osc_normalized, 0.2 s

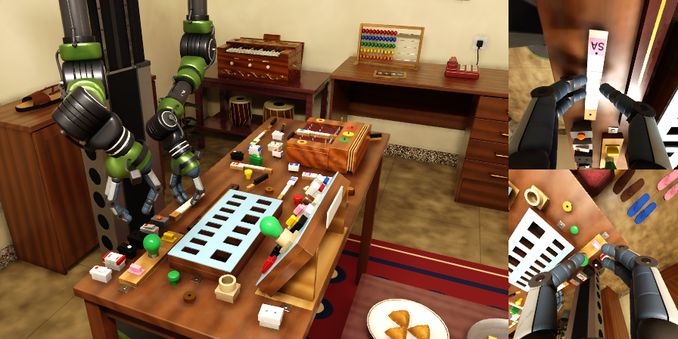R 443 -399 1019, 0 0 -100, -42 -91 0, 24, tips 0 -21 145, 12 20 147, -12 20 147. L 271 -78 831, 0 0 -100, 99 13 0, 18, tips 0 18 145, 12 -17 147, -12 -17 147. Base. Camera 1099 -889 1511, -52 72 -45, 81 58 0

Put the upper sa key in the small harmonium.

[0.000, 0.000, 0.000, 0.000, 0.000, 0.000, 0.61, 0.000, 0.000, 0.000, 0.000, 0.000, 0.000, 0.000, 0.000, 0.000, 0.000, 0.000, 0.000, 0.000, 0.000, 0.000, 0.73, 0.000, -0.013, 0.000, 0.000, 0.013, 0.000, 0.000, 0.013, 0.000, 0.000, 0.000, 0.000]
